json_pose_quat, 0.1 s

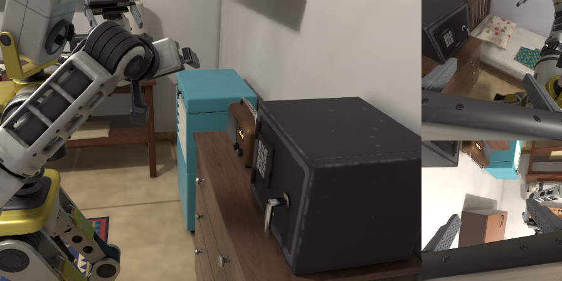R 338 -256 458, 38 84 -40, -91 25 -33, 110. L 244 115 477, 29 -80 -52, -95 -31 -4, 110. Camera 288 -920 661, 19 86 -47, 98 -19 3
{"right": {"position": [0.338, -0.256, 0.458], "rotation": [0.508, -0.576, 0.605, 0.208], "gripper": 0.110}, "left": {"position": [0.244, 0.115, 0.477], "rotation": [0.271, 0.700, -0.519, 0.409], "gripper": 0.110}}

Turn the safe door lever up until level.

{"right": {"position": [0.398, -0.274, 0.403], "rotation": [0.533, -0.491, 0.657, 0.206]}, "left": {"position": [0.243, 0.115, 0.477]}}
